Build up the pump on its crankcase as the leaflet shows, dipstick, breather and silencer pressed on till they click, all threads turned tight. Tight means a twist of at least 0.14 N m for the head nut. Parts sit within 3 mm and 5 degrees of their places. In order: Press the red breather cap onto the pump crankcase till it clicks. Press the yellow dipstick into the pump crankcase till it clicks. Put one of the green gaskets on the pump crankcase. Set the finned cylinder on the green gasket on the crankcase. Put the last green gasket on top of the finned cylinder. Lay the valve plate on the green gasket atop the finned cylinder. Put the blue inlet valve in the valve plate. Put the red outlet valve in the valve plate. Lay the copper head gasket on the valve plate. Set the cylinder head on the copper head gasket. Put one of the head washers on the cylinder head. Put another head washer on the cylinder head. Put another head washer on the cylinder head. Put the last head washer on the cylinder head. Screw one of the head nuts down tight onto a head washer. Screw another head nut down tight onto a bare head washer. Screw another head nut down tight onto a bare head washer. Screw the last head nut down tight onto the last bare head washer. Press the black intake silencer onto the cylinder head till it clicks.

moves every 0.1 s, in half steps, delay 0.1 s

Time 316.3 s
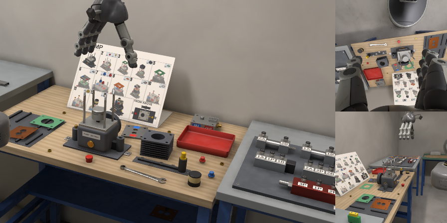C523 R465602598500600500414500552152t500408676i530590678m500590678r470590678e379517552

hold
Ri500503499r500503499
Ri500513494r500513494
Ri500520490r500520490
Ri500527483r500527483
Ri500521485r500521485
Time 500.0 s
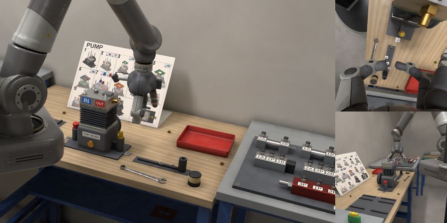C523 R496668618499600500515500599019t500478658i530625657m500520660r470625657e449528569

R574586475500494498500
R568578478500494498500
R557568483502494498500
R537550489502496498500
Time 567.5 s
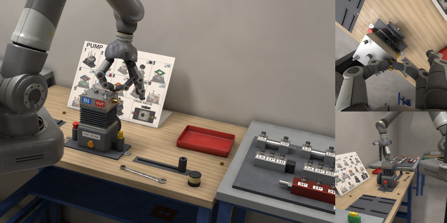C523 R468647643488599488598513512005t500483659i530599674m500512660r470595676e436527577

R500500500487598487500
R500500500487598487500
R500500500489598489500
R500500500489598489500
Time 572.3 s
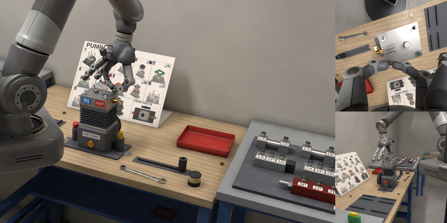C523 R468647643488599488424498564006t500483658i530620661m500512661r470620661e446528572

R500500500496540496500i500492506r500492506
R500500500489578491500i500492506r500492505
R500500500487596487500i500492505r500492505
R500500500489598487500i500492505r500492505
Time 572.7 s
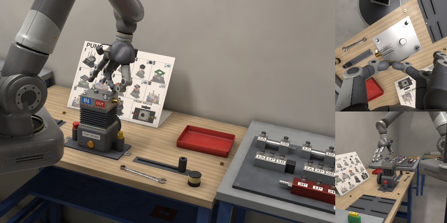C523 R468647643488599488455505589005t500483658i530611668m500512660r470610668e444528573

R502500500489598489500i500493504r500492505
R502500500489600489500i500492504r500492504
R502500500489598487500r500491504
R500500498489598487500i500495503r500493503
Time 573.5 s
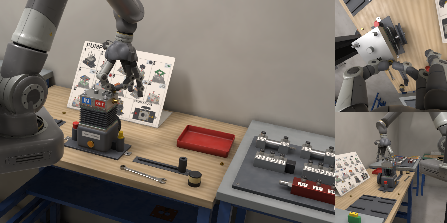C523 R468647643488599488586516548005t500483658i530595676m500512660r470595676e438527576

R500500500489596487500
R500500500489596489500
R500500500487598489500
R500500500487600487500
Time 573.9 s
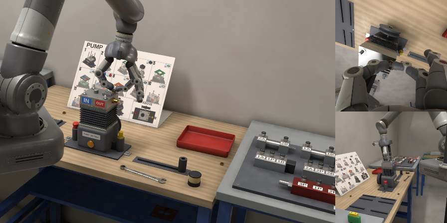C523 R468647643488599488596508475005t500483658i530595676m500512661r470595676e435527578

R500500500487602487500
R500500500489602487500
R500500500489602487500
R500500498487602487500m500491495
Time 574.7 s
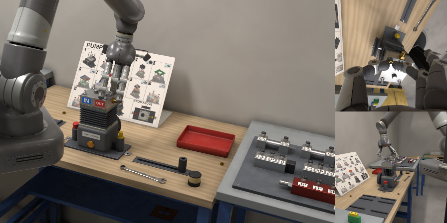C523 R468647643488598488486486402005t500484658i530595676m500513661r470595676e430527581

hold
hold
R500500500500496500500t500503499m500494497
R500500500502488502500t500501500m500499500
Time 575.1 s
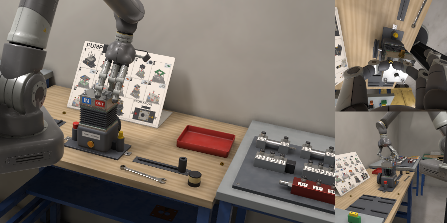C523 R468647643488598488484486402005t500484658i530595676m500513661r470595676e430527581

R500500500507454505500t500499500m500501500
R500502498509416509500t500497500m500503500
R502502500511400511500t500496500m500504500
R502500500513398513500
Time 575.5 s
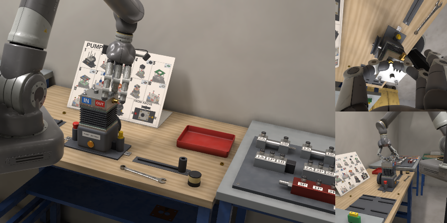C523 R468648642488598487528491404009t500482658i530595676m500515662r470595676e432527580

R500498500513398513500t500499500i500513493m500503499r500513494
R500500500513398513500i500520489m500501499r500517491
R500500502513396513500i500520488m500500499r500520488
R502500502513398511500i500516489r500516489
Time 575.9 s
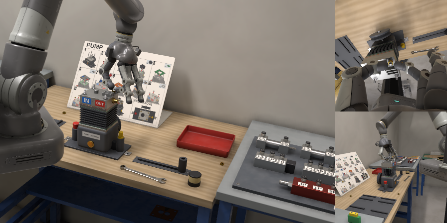C523 R468648643488599488588505452013t500481658i530610668m500517661r470608669e435527578

R500500500511400511500i500511492r500512491
R500500500511398513500i500507494r500508494
R500500500513398513500
R500500500513398513500i500502498r500502498
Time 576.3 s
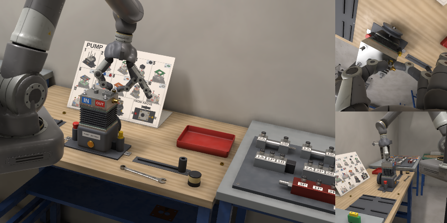C523 R468648643489599488595514528013t500481658i530622659m500517661r470623658e438527576

R500498500511398513500i500505496r500501499
R500500502511398513500
R498500502513400513500i500502498
R498500500513398511500
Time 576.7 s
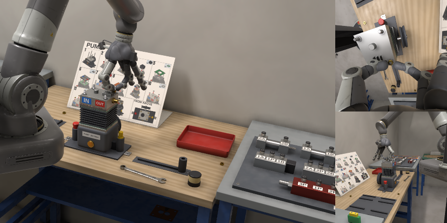C523 R468648643488599488545516588013t500481658i530625657m500517661r470625657e441527575

R500500498513398511500
R500500498511398513500
R500500498511398513500
R498500500513398513500
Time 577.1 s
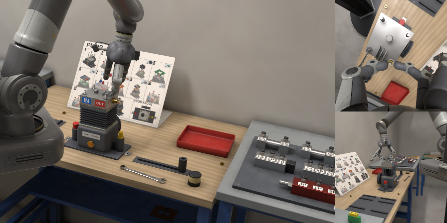C523 R468648643488599488469507595013t500481658i530624657m500517661r470625657e444528573

R498500500511406511500
R500500500507442507500
hold
R500500500500498500500
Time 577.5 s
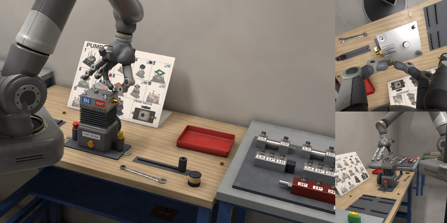C523 R468648643487599489423498564013t500481658i530624657m500517661r470625657e447528572

hold
Rt500504500m500495499
Rt500505500
Rm500495500
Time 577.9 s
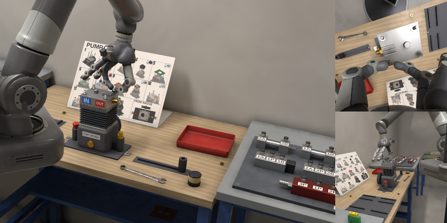C523 R468648643488599488423498564009t500482658i530624657m500515660r470625657e447528572

Rt500499500m500495500
Rt500500499m500499499
Rt500502498i500498502m500497497r500497502
Rt500505497i500493506m500495496r500493506
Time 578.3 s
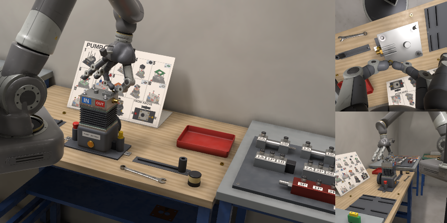C523 R468648643488599488423498564006t500483658i530624657m500512660r470625657e447528572

Rm500493496r500493506
R500498500500508500500t500505498i500492506r500492506
R500498500495542494500i500492506r500492506
R500500500491578491500i500492506r500492506
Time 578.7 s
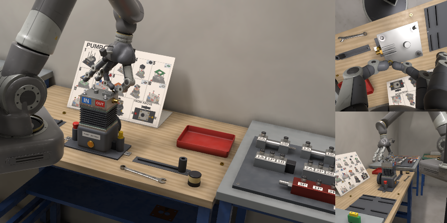C523 R468648643487599489428499569006t500483658i530616664m500512660r470615664e446528572

R500500500489596489500t500505497i500492505r500492505
R502500500487598489500i500492505r500492505
R500500500487598487500i500492505m500493497r500492505
R500500500489598487500i500492504r500492505
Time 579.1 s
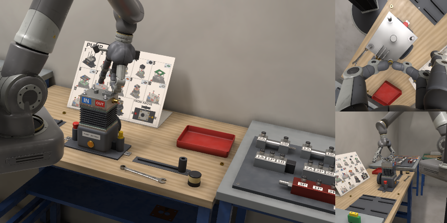C523 R468648643488599488491511599006t500483658i530606671m500512659r470606671e443528574

R500500500489596489500
R500500498489596489500
R500500500487598489500t500506497i500495502r500499500
R500500500487598487500
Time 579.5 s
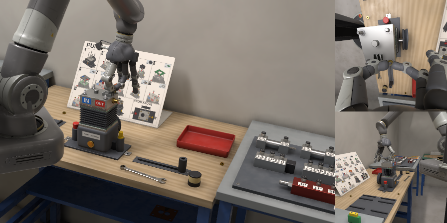C523 R468648643488599489562516577006t500483658i530599674m500512659r470599675e439527576

R500500500489598487500r500499500
R500500500489598487500r500497501
R500500500489598489500
R500500500489598489500
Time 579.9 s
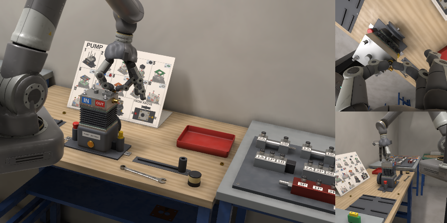C523 R468648643489599488598513512005t500483658i530595676m500512660r470597676e436527577

R500500500489596489500
R500500500487598487500
R500500500487602487500
R500500500487604487500
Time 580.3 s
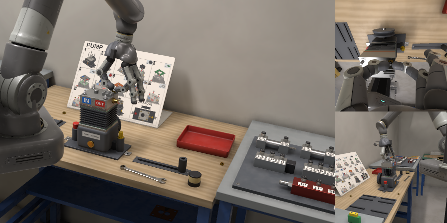C523 R468648643488599488580502441005t500484658i530595676m500513661r470596676e433527579

R500500500487602487500
R500500500487602487500
R500500498487602487500
R500500498489586491500
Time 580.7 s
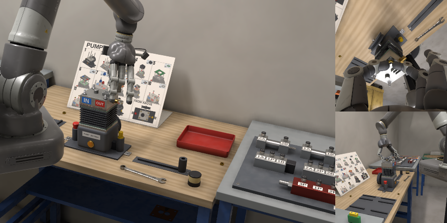C523 R468648643488598487514489402005t500484658i530595676m500513661r470596676e430527581

R500502498495546494500
hold
Rt500504498m500491494r500499500
hold
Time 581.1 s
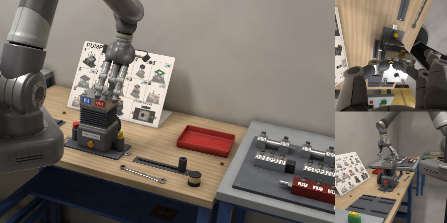C523 R468648643488599488483486402005t500484658i530595676m500513661r470595676e430527581

Rt500502499m500494497
R500500500500496500500t500501500m500499500r500501500
R500500500502480504500t500499500m500501500
R500502500507442507500t500497500m500503500
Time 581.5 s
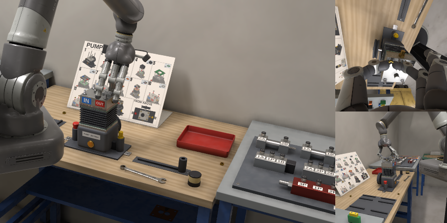C523 R468648643488599488490487401006t500484658i530595676m500513661r470596676e430527581

R502502500511410511500t500496500m500504500
R502500500511398511500t500498500
R502500500513396513500i500504498m500503500r500504498
R500498500513398513500i500515492r500516491
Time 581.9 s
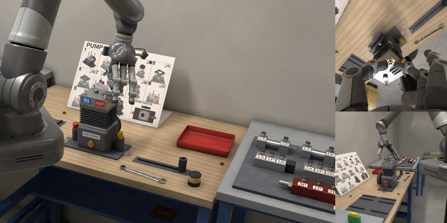C523 R468648643488599487560497420013t500481658i530596676m500517661r470597676e433527580

R500498500513398513500i500520488m500500499r500519489
R500500502513398513500i500519488r500518488
R502500502513398511500i500515489r500513490
R500500500513398511500r500509492
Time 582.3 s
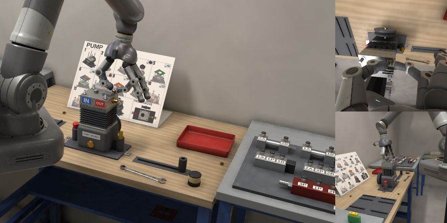C523 R468648643489599488598509485013t500481658i530618662m500517660r470618662e436527578

R498500500511398513500i500506495r500506495
R500500500511398513500
R500500502513398513500
R500500500513398513500
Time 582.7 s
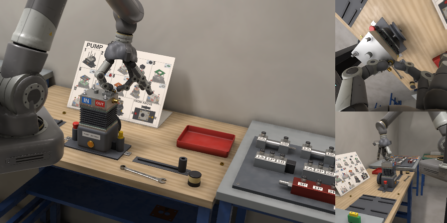C523 R468648643489599489578516560013t500481658i530624657m500517660r470624657e439527576

R500500500511400511500
R500500500511400511500
R498500500511398513500
R498500498513398513500
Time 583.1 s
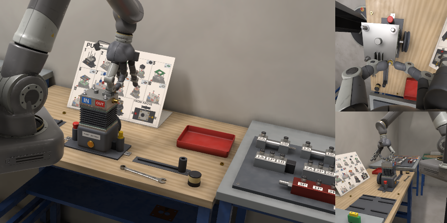C523 R468648643488599488512513598013t500481658i530624657m500517660r470624657e442528574

R500500500513398513500
R500500500511398513500
R498500500511398513500
R500500500511414509500
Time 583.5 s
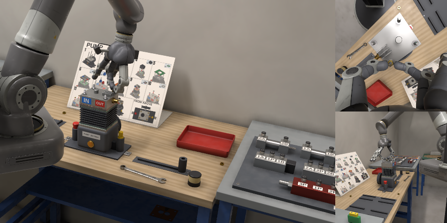C523 R468648643488599488438502578013t500481658i530624657m500517660r470624657e446528572

R500500498507454505500
hold
R500500500
hold
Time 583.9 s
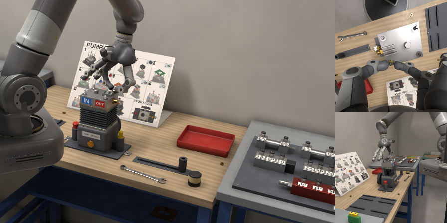C523 R468648643488599488423498564013t500481658i530624657m500517660r470624657e447528572

Rt500505500m500495500
hold
Rm500495500
Rt500499500m500495500
Rt500500499m500498499
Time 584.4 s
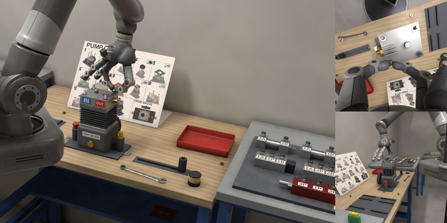C523 R468648643488599489423498564006t500484658i530624657m500513661r470624657e447528572

Rt500502498i500497502m500496497r500497503
Rt500505497i500493506m500494496r500493506
Ri500492506m500493496r500493506
R500500500498516498500t500506497i500492506r500492506
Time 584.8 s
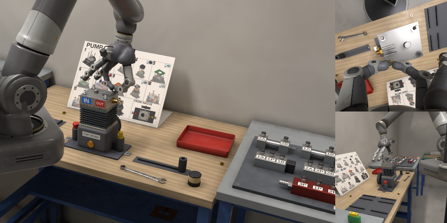C523 R468648643488599488423498564006t500483658i530620661m500512660r470620661e447528572

R500500500493554493500i500492506r500492506
R500500500489586489500i500492505r500492506
R500500500489596489500i500492505m500492496r500492505
R500500500489598489500i500492505r500492505
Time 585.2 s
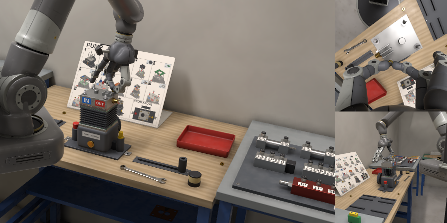C523 R468648643488599488460506591005t500483658i530609668m500512660r470611668e444528573

R500500500489598487500i500492505r500493504
R500500500489598487500i500492504r500493504
R500500500489598489500i500491504r500494503
R500500500489598489500
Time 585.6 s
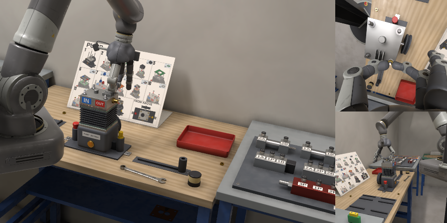C523 R468648643489599489534515593005t500483659i530600674m500512660r470602673e441527575

R500500500487598489500r500496502
R500500500487598489500
R500500500489598487500i500499501r500496501
R500500500489598487500
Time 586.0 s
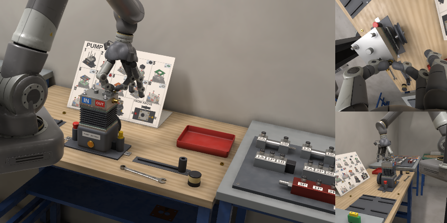C523 R468648643488599488589516543005t500483659i530595676m500512660r470597675e438527577

R500500500489598487500
R500502500487598489500
R500502500487598489500
R500500500487600487500
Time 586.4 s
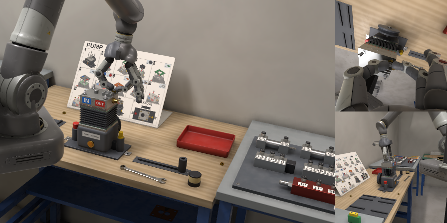C523 R468648643488599488595508469005t500484658i530594676m500512661r470595676e435527578

R500500500489600487500
R500500500489602487500
R500500500487602487500
R500502500487602487500
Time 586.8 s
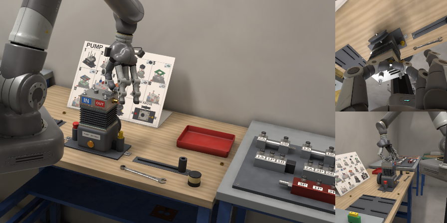C523 R468648643488599488546495411005t500484658i530594676m500513661r470595676e432527580

R500502500487602487500
R500500498491576491500
R500502498496534496500
hold
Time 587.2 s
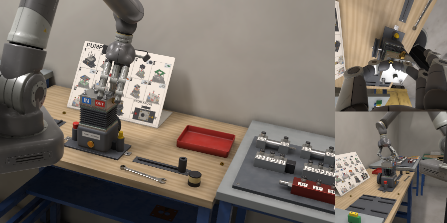C523 R468648643488599488484486402005t500484658i530594676m500513661r470595676e430527581

hold
R500502498500496500500t500503499m500493496
R500502498502488502500t500501500m500498499
R500502500507452505500t500499500m500501500
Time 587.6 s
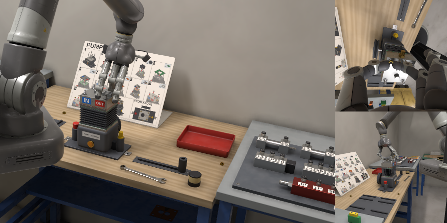C523 R468648643488598487485486402005t500484658i530594676m500513661r470595676e430527581

R500502500509416511500t500497500m500503500
R502502500511398513500t500496500m500504500
R502502500513396513500
R500498500513398513500t500499500i500511494m500503500r500511495
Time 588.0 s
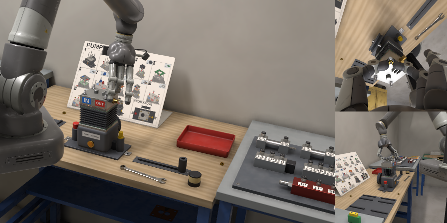C523 R468648643488598487546494412011t500481658i530594676m500516661r470595676e433527580

R500498500513398513500i500519489m500501500r500516491
R502500502513398513500i500520488m500500499r500520488
R502500500513398513500i500518488r500518488
R500500500513398513500i500512491r500513490
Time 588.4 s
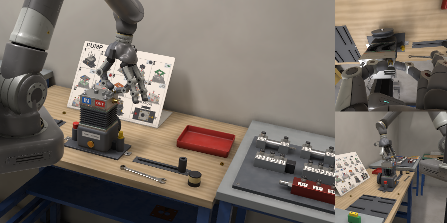C523 R468648643489599488595507470013t500481658i530614665m500517661r470613666e436527578

R500500500513398513500i500507494r500508494
R500500500513398511500i500504497
R500500500513398511500
R498500500511398513500i500501499
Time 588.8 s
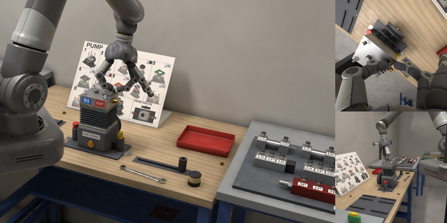C523 R468648643489599489587515546013t500481658i530624657m500517660r470625657e439527576

R498500500511398513500
R500500502511398513500r500501499
R500500500513398511500
R498502500513398513500
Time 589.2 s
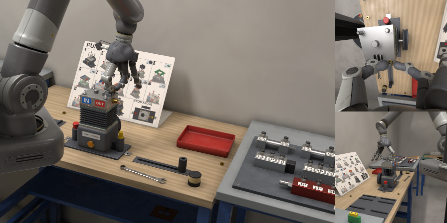C523 R468648643488599488527515595012t500481658i530624657m500517660r470624658e442527574

R498500498511398513500
R500500498511400513500r500502498
R500500500513400513500
R500500500513406511500
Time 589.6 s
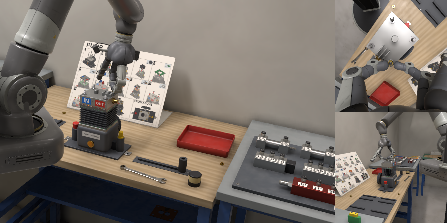C523 R468648643487599488451504587012t500481658i530624657m500517660r470623658e446528572

R500500500509442505500
R500500500502480502500
hold
hold
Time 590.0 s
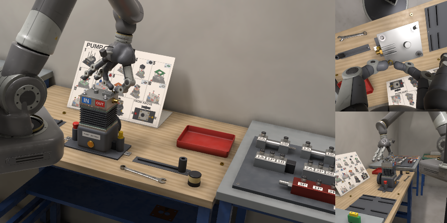C523 R467648643488599489423498564012t500481658i530624657m500517660r470623659e447528572

Rt500504500m500496500r500502498
R500500498500500500500t500505500m500495500
Rm500495500
R500500500t500499500m500495500
